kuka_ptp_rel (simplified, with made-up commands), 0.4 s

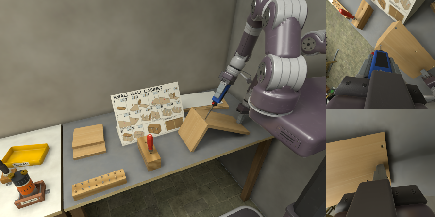R joints -1 92 18 58 50 19 -46, 448 -131 840, 0 25 -97, -2 -97 -25, 0. L joints -28 35 42 77 -34 46 84, 413 94 1113, -1 46 -89, 47 -78 -41, 46. Torso joints 981. Base. Camera -307 698 1659, 76 -31 -57, -39 -92 -2

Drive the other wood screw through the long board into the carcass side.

L: PTP_REL {A1 0.18, A2 0.18, A3 0.08, A4 -0.11, A5 -0.18, A6 -0.16, A7 0.03}
L: GRIP(36.3)
